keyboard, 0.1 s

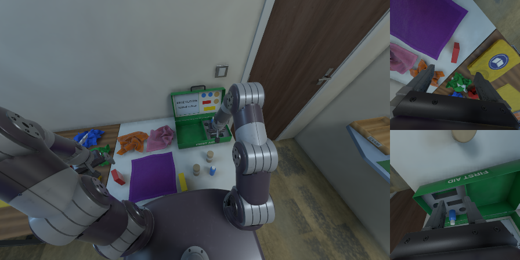R 126 688 521, -3 95 31, -100 0 -10, 46. L -446 595 244, -11 98 14, -79 0 -61, 94. Base. Head -9 52. Camera 839, 0 78 62, 100 0 0

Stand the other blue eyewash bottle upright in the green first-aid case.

R> a3 r1 s22
